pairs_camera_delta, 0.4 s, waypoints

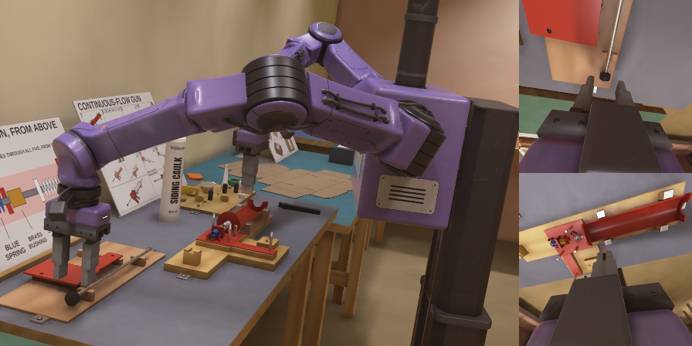R -26 17 1569, -11 97 22, 35 -17 92, 4. L -307 167 1104, -12 97 21, 95 17 -25, 41. Base. Camera 492, 12 -97 -21

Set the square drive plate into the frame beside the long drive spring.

R: position x=-46 y=+49 z=-61 rotation rx=+0.0 ry=-3.6 rz=-0.7 grip=-4 | L: position x=+0 y=+1 z=+1 rotation rx=-0.3 ry=-0.1 rz=+0.0 | base forward=+0 left=+0 turn_left=+0.0
